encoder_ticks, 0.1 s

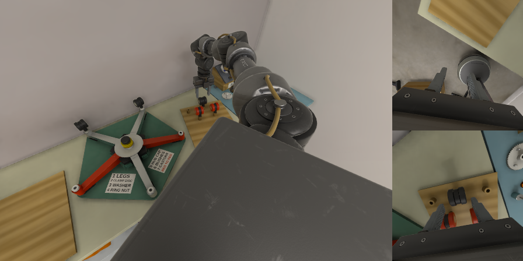R joints 81 62 -106 42 -71 15 111, 459 -711 119, 0 0 -100, -62 -78 0, 62. L joints 104 48 -115 131 -73 -3 -16, 399 310 203, 0 0 -100, -12 -99 0, 51. Torso joints 844. Base. Head -57 52. Camera 91 -63 713, 33 -52 -79, -84 -54 0
2973,2754,840,2525,1246,2215,3316,62,3226,2595,735,3537,1219,2013,1863,51,844,0,0,2048,1398,2639

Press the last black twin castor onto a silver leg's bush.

2945,2742,841,2506,1268,2227,3316,62,3226,2594,735,3537,1219,2014,1863,51,844,0,0,2048,1398,2639
